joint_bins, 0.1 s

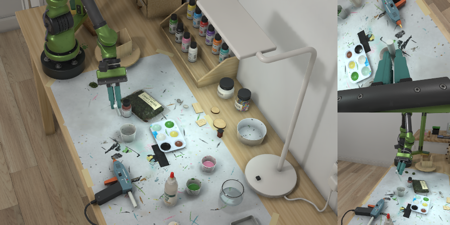R joints 32 6 8 135 -92 24 -66, 335 -229 135, 38 -54 -75, -88 -45 -12, 10. Camera 921 -1383 1491, -22 64 -73, 93 37 4

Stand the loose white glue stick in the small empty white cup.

123 136 129 127 95 146 150 0
